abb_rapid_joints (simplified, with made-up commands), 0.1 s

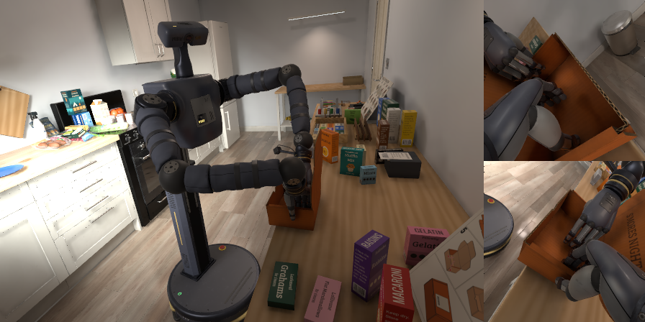R joints 59 32 -60 69 94 -83 -75, 564 -165 908, 1 -6 -100, -22 97 -6, 4, tips 16 38 123, 21 57 123, 5 57 122, -12 56 120, -27 59 109. L joints 101 9 -141 85 -16 10 109, 530 -23 877, 10 1 -100, -15 99 -1, 68, tips 14 -5 124, 20 -88 125, 4 -89 125, -12 -90 122, -28 -92 108. Torso joints 744. Base. Camera 842 -834 1401, -52 77 -38, 85 52 -10
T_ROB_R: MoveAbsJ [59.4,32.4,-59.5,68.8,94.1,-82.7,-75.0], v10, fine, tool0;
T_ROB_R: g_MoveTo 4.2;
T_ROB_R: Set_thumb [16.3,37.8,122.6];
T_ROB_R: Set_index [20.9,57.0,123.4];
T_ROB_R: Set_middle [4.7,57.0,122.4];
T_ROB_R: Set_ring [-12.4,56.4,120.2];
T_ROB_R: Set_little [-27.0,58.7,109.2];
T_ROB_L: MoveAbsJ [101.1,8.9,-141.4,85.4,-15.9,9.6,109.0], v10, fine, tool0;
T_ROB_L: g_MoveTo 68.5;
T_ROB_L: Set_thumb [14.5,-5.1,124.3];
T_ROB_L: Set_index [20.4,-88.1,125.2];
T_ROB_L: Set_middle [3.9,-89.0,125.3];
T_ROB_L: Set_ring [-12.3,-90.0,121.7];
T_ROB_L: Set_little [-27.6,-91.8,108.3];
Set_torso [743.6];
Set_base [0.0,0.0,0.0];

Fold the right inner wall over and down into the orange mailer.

T_ROB_R: MoveAbsJ [59.5,31.6,-60.4,68.1,92.6,-81.9,-74.6], v40, fine, tool0;
T_ROB_R: g_MoveTo 0.0;
T_ROB_R: Set_thumb [16.4,56.1,115.1];
T_ROB_R: Set_index [20.1,49.4,120.6];
T_ROB_R: Set_middle [4.7,52.3,120.5];
T_ROB_R: Set_ring [-12.1,53.4,119.1];
T_ROB_R: Set_little [-27.8,59.5,109.1];
T_ROB_L: MoveAbsJ [99.3,9.4,-140.8,84.2,-16.4,10.2,108.1], v80, fine, tool0;
T_ROB_L: Set_thumb [15.6,-5.3,124.6];
T_ROB_L: Set_index [21.1,-89.0,126.1];
T_ROB_L: Set_middle [3.9,-88.7,125.4];
T_ROB_L: Set_ring [-12.3,-90.2,121.7];
T_ROB_L: Set_little [-27.5,-91.4,108.0];
Set_torso [742.6];
Set_base [-0.1,0.0,0.0];
